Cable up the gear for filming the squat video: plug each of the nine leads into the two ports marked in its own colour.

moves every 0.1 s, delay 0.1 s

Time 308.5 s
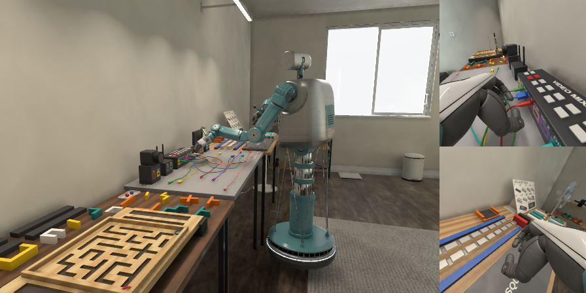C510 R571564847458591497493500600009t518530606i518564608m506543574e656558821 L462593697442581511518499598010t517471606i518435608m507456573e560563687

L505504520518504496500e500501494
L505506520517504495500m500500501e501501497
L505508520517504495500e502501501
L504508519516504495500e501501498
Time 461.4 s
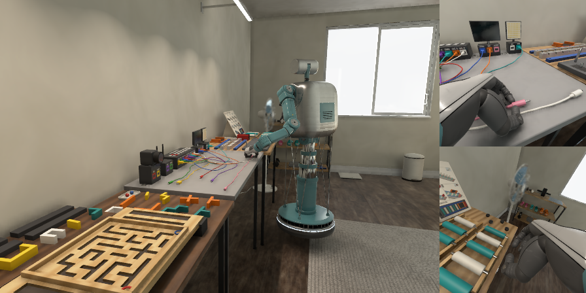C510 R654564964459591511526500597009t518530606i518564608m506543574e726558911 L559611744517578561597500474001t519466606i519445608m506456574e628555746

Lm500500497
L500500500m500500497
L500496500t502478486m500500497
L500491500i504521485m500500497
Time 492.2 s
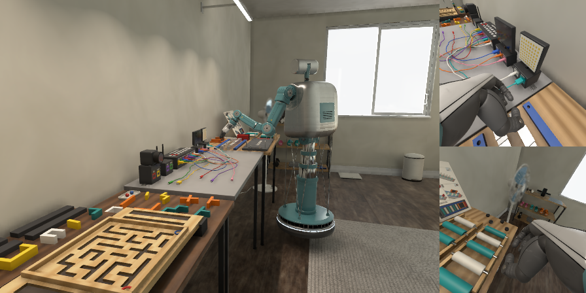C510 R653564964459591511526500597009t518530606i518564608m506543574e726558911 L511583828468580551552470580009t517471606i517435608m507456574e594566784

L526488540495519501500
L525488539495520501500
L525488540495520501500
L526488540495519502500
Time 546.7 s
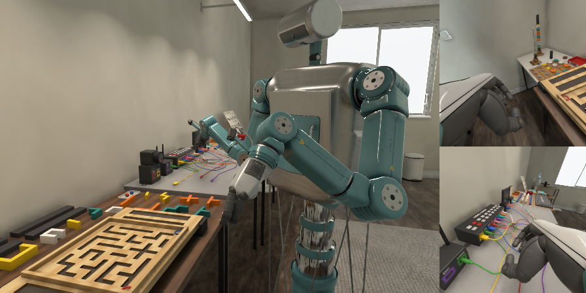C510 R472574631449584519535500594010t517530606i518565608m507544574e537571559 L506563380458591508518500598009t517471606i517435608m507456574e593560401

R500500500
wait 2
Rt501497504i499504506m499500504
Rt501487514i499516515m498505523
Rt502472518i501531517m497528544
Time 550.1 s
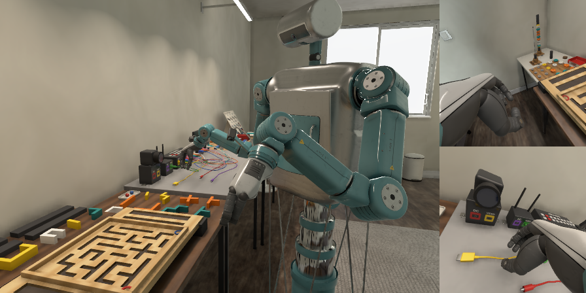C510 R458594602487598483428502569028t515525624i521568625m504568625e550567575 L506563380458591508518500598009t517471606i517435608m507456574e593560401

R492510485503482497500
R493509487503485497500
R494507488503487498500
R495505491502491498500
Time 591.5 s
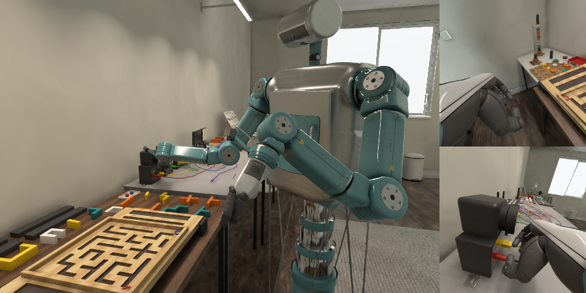C510 R431595592454583531538486592009t517530606i518565608m506543572e516564549 L506563380458591508518500598009t517471606i517435608m507456574e593560401

R524491507497488495500m500500502
R523494509497485494500
R521495510498483494500e531508523
R520496509498483494500e530505524
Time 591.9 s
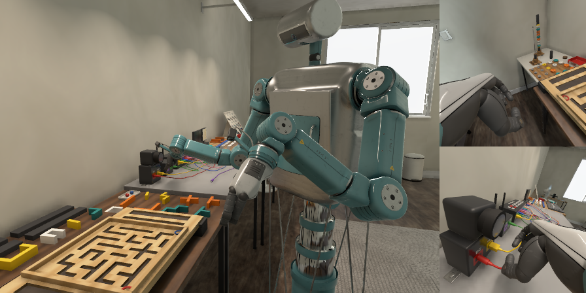C510 R442592595456588517513488598009t517530606i518565608m506543574e530569556 L506563380458591508518500598009t517471606i517435608m507456574e593560401

R517497508498483495500e528503523
R514498507499482496500
R512499506500482496500
R511499506500482496500
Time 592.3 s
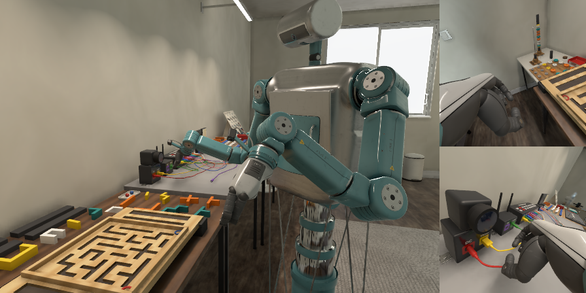C510 R448591597459591505490489599009t517530606i518565608m506543574e541570565 L506563380458591508518500598009t517471606i517435608m507456574e593560401

R511499506499481497500
R511499505500481497500
R511498505500482497500
R511499505500482497500
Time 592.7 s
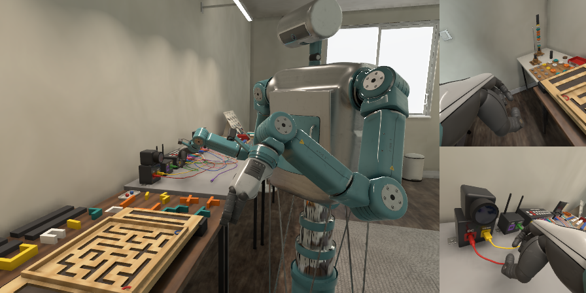C510 R453590599463593494463491592009t517530606i518565608m506543574e551567575 L506563380458591508518500598009t517471606i517435608m507456574e593560401

R511499505501481497500
R512500506501481497500
R516501508500482498500e525481528
R521503510498482499500e531477527
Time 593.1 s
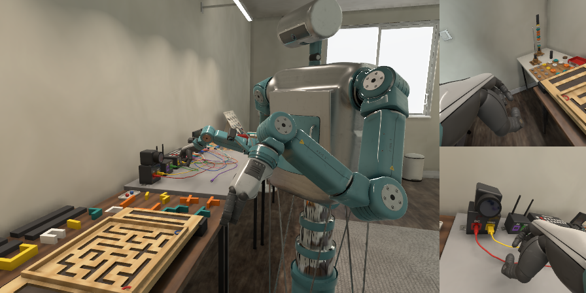C510 R459591602470594485436492576009t517530606i518565608m506543574e560561586 L506563380458591508518500598009t517471606i517435608m507456574e592560401

R528504512497481500500
R533506514496481501500
R535507515494481501500
R536507515493482501500
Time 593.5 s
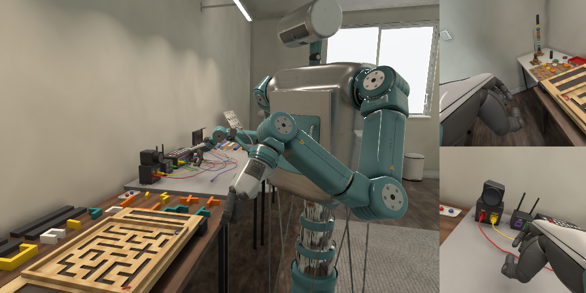C510 R472593607475593473419495559009t517530606i518565608m506543574e576548596 L506563380458591508518500598009t517471606i517435608m507456574e593560401

R536508516493483501500e524469515
R535509517492484501500e516488502
R533510515490485502500e508504493
R530511513488486503500
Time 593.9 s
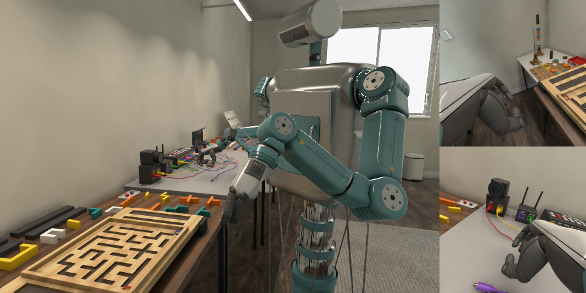C510 R487596613481588457408499539009t517530606i518565608m506543574e584541599 L506563380458591508518500598009t517471606i517435608m507456574e592560401

R526511510487489503500
R521510508488491503500
R515508506491494502500
R509505504494496501500
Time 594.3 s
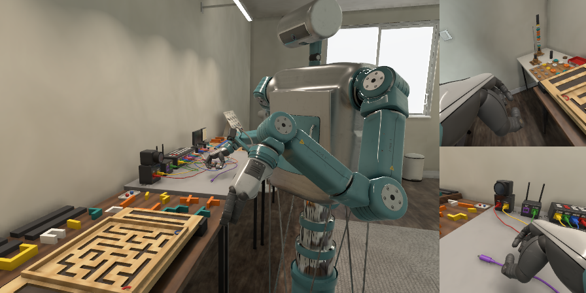C510 R497600616484578440403500526009t517530606i518565608m506543574e581544597 L506563380458591508518500598009t517471606i517435608m507456574e592560401

R504502502
hold
hold
hold
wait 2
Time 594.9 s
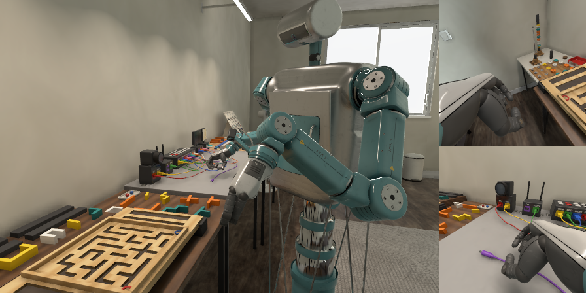C510 R497600617485578439403501525009t517530606i518565608m506543574e580544598 L506563380458591508518500598009t517471606i517435608m507456574e592560401

hold
R499502495t500497500i500502499
R498506490
R496510483500499500500
R493514477500499501500
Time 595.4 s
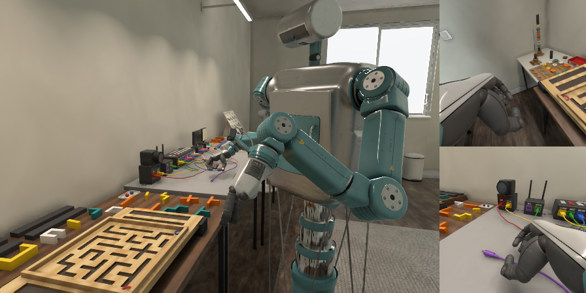C510 R497603613485578439403501524013t517527606i518566607m506543574e580546596 L506563380458591508518500598009t517471606i517435608m507456574e592560401

R492516474500499501500
R493516476
R495514482500499500500
R498512488
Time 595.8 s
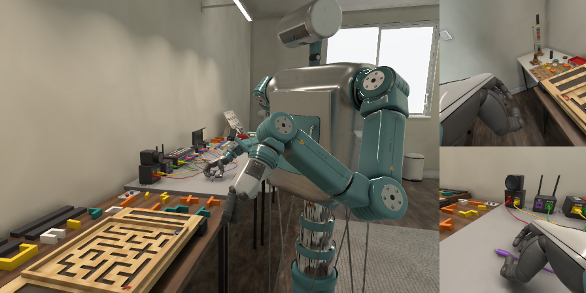C510 R494610602486578439403500523013t517527606i518567607m506543574e580550592 L506563380458591508518500598009t517471606i517435608m507456574e592560401

R499508494
R499505497
R500503500
hold
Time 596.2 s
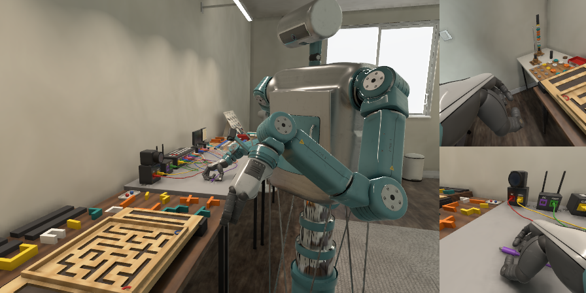C510 R493612601486578438403500523013t518527606i518567607m506543574e580551591 L506563380458591508518500598009t517471606i517435608m507456574e592560401

hold
Ri499500501
Rt500503501i500498501
Rt500505501i500496501
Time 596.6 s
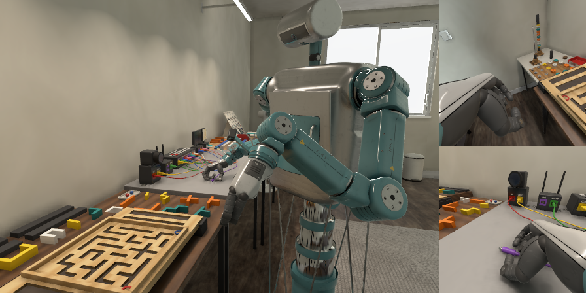C510 R493611601486578439403500523013t518527606i518566607m506543574e580551591 L506563380458591508518500598009t517471606i517435608m507456574e592560401

Ri501495500
Ri500495500
Rt499502500i500495500
Ri500495500
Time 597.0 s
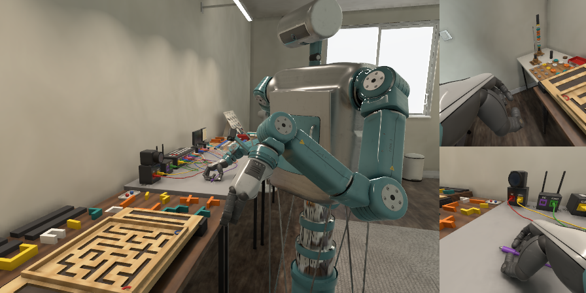C510 R493611601486578439403500523005t519532607i518560608m506543574e580551591 L506563380458591508518500598009t517471606i517435608m507456574e592560401

Rt499503499i501495500
Ri501495500
Rt499499500i500495500
Rt500504498i501496498m500500499
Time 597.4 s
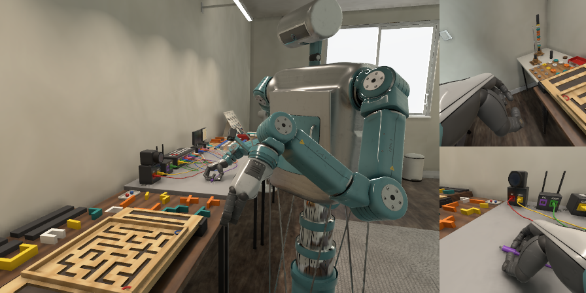C510 R493611601486578439403500523002t518533606i519556608m506543574e580551591 L506563380458591508518500598009t517471606i517435608m507456574e592560401

Rt501514493i502488492m500500497
Rt502521488i504483487
Rt502522487i503481486m500500497
R500500500m500500497
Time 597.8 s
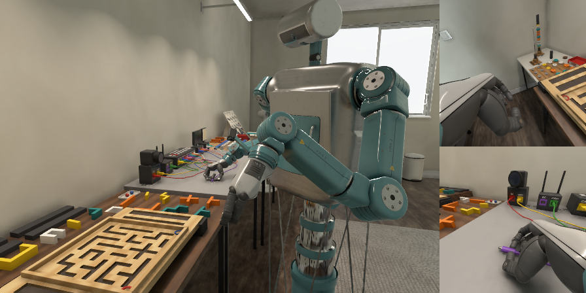C510 R493612601486578439403500523000t518535606i519556608m506544571e580551591 L506563380458591508518500598009t517471606i517435608m507456574e592560401

R500498500m500500497
R500493500m500500497
R500488500t502518490i504483489m500500497
R500484500t501514493i502487492m500500497
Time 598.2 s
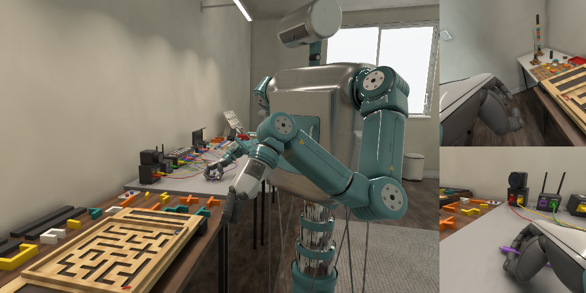C510 R493608601486578439403500523000t518535606i519556608m506544567e581550591 L506563380458591508518500598009t517471606i517435608m507456574e592560401

R500484500t501510495i502490494m500500497
R500487500m500500497
R500491500
hold
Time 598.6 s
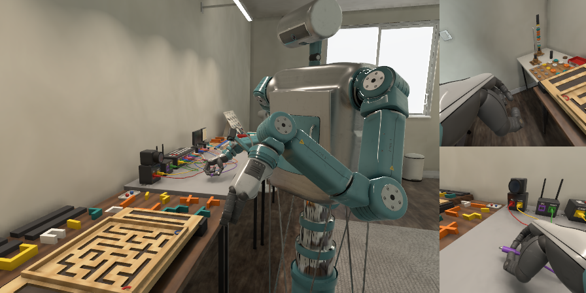C510 R493603601486578439403500523000t518535606i518556608m506544564e583548593 L506563380458591508518500598009t517471606i517435608m507456574e592560401

Rm500501499
hold
R500500500
hold
R499498501500502500500
R497497502501505501500
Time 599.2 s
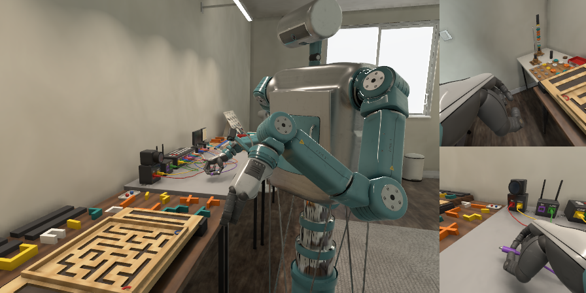C510 R493603601485578439403500524000t518535606i519556608m506545563e583548593 L506563380458591508518500598009t517471606i517435608m507456574e592560401

R494495503501509501500
R492493504501513501500
R490491506501516500500e509495499
R489491506501518500500e509494499
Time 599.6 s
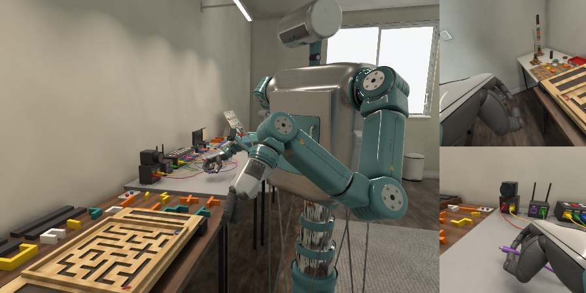C510 R490600603474578444408499540000t518535606i519556608m506545563e587547591 L506563380458591508518500598009t517471606i517435608m507456574e592560401

R488493507501518501500e507497498
R488494506501518501500e505502495
R487495506501519501500e502508490
R487494506501519501500
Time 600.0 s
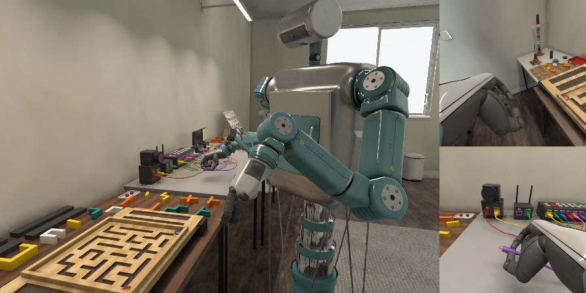C510 R484597607459579454423497563000t518535606i519556608m506545563e589547589 L506563380458591508518500598009t517471606i517435608m507456574e592560401

R487495506502519501500
R487496507502519501500
R487496507502519500500t501511494i502489493
R487497507502519500500t501510495i502490494
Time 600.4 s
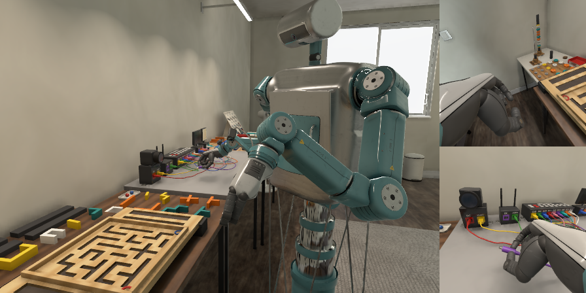C510 R478595610448579469443495582000t518535606i520556609m506545563e584559577 L506563380458591508518500598009t517471606i517435608m507456574e593560401

R487498508502519500500t502512494i502487492
R487499508502519499500t502511494i501488492
R486499507502519499500t502513493i503487492
R485500507502520499500t502516491i503485490
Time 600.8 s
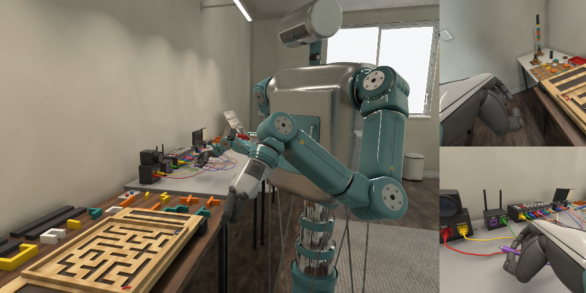C510 R472595614442580486467493594000t518535606i518556608m506545563e571569562 L506563380458591508518500598009t517471606i517435608m507456574e593560401

R485500508502520499500t502517490i504483489
R486500508502519499500t502519488i504482486
R486501508502519499500t503521487i505480485
R484501508502519499500
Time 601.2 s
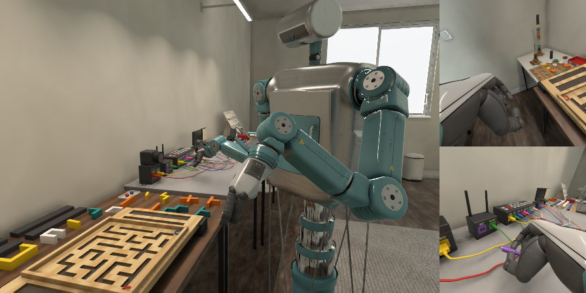C510 R466595618441581504495491600000t518535606i519556608m506545563e554574550 L506563380458591508518500598009t517471606i517435608m507456574e593560401

R481503509502519498500e456498482
R478504511502518498500i505480485
R475505513503517498500
R474507513503516498500
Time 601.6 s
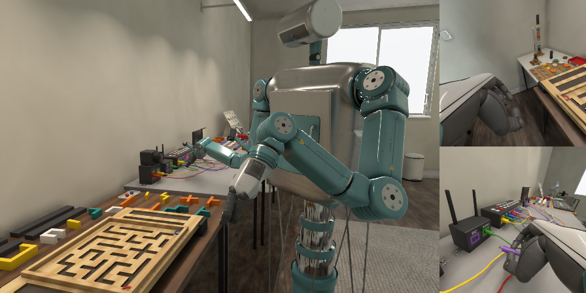C510 R457597623446582521521489597000t518535606i519556609m506545563e535572544 L506563380458591508518500598009t517471606i517435608m507456574e593560401

R475509512502512498500
R478509510501508498500
R483509507501504499500t503519488i504482486
R487508504t503517489i504483488
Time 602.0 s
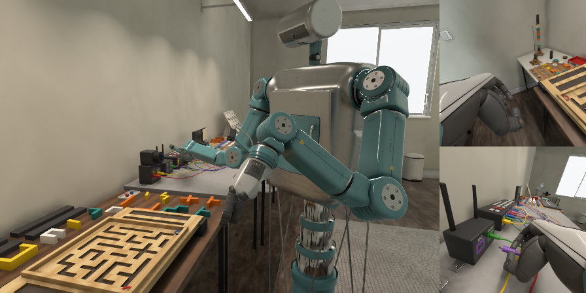C510 R447602627452582530534486593000t518535606i519556608m506545563e521567546 L506563380458591508518500598009t517471606i517435608m507456574e593560401

R492506502t502513492i503487491m500501499
R495503501t501510495i502490494
hold
hold
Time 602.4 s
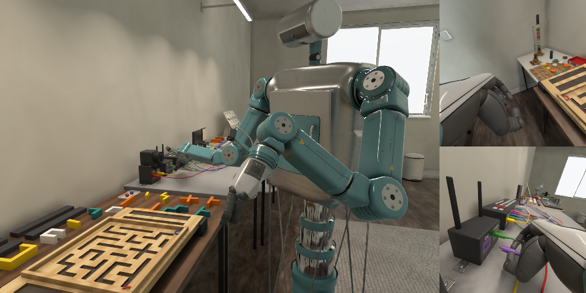C510 R445603628452582530534486593001t518535606i519556609m506546562e519566547 L506563380458591508518500598009t517471606i517435608m507456574e593560401

R500500500
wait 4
R498501501498500501500
R495501502496500501500
R492502503494499502500
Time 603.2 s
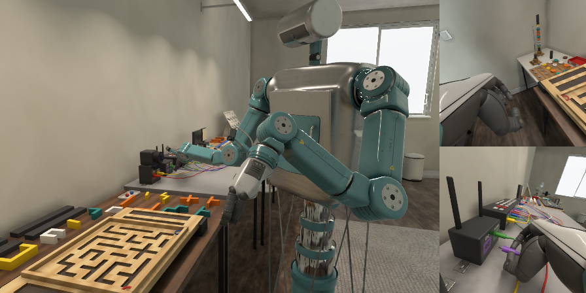C510 R444603628451582528534488593001t518535606i519556609m506546562e518565548 L506563380458591508518500598009t517471606i517435608m507456574e593560401

R491503503492499502500
R491502503492499503500
R491501502494499502500
R493500502497500501500
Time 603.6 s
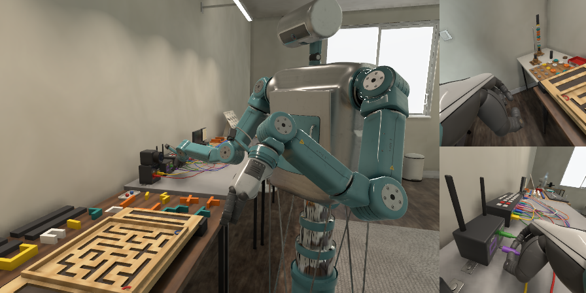C510 R440604629448583518532500595001t518535606i519556609m506546562e515563551 L506563380458591508518500598009t517471606i517435608m507456574e593560401

R494500502
R495499502
R496498501
R497498501t502511494i502489493m500500501
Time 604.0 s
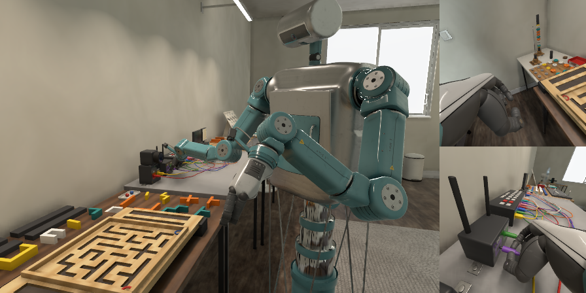C510 R438604630448583518533501594001t517535606i519556609m506546562e513562552 L506563380458591508518500598009t517471606i517435608m507456574e593560401

R496499501t503513493i503487492
Rt503515491i502485489
Rt504518490i501483488
Rt504519488i504482486
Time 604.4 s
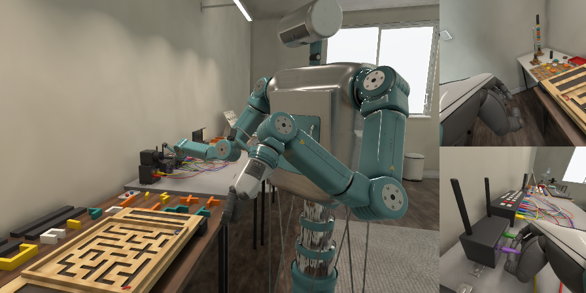C510 R437603630447583518533501594001t517535606i519556609m506546563e512561553 L506563380458591508518500598009t517471606i517435608m507456574e593560401

Rt505521487i505480485
hold
hold
R498499501501501500500t505525482i506476480
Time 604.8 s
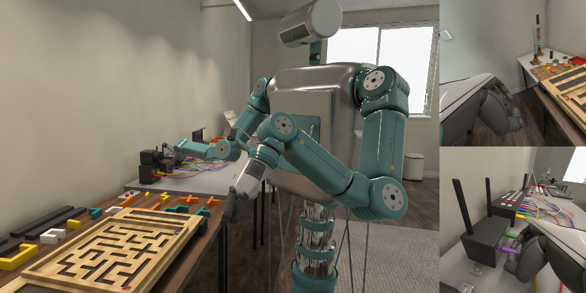C510 R437603630447583518533501595001t517535606i519556608m506546563e512561553 L506563380458591508518500598009t517471606i517435608m507456574e593560401

R496499501501502500500t505526481
R494499502t505527481i506475479
R493498502500501501500
R492498503
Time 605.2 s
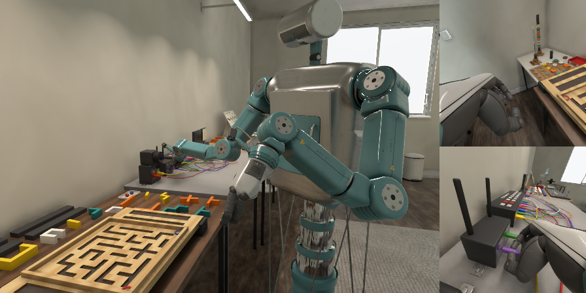C510 R437603630448583519534500594000t516535606i518556609m506546563e511561553 L507563380458591508518500598009t517471606i517435608m507456574e593560401

R491498503500501501500
R490498503501501501500
R492498503501501501500
hold
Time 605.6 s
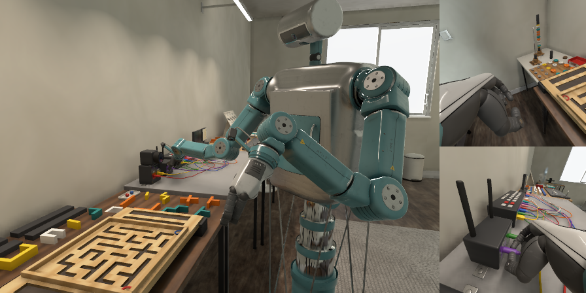C510 R436603630448583520536500593000t515536606i518556609m506546563e510560553 L507563380458591508518500598009t517471606i517435608m507456574e593560401

hold
hold
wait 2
R496498502t503514492i503485491
R499499501t500501500i500499500
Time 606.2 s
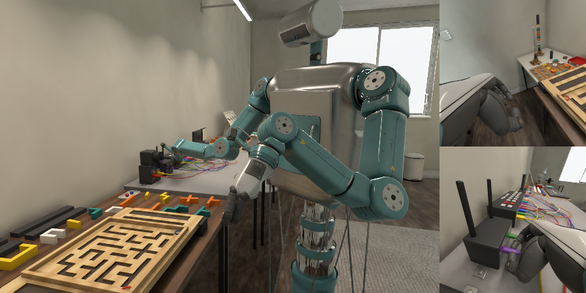C510 R436603630447582520536500593000t515536606i519556609m506546563e510560553 L506563380458591508518500598009t517471606i517435608m507456574e593560401

Rt500499500i500501500
R499500500t500498500i500502500
R500499500t501498500i500502500
R502497499t500497500i499503500
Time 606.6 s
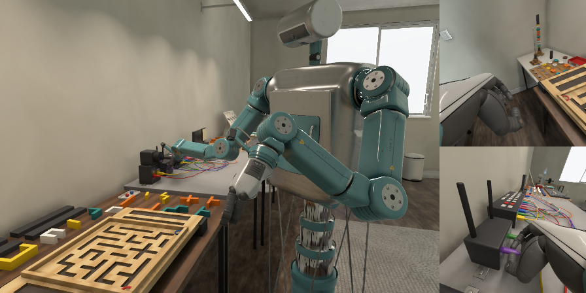C510 R435603630447582520536500593003t515534606i518558609m506546563e510560553 L506563380458591508518500598009t517471606i517435608m507456574e593560401

R505492498t501494501i499508499m500499504
R509486498t501497500i499506499m500499506
R516480496t502499500i500503499m500500506
R522477494m500500506
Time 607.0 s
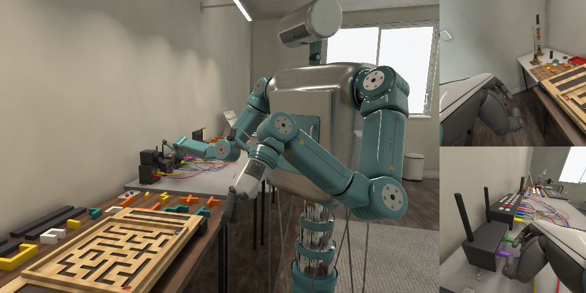C510 R441596629447582520536500593010t517530607i518564608m506545569e513562550 L506563380458591508518500598009t517471606i517435608m507456574e593560401

R527475492m500499505
R528475492m500499504
R523481494
R515488496e509505496
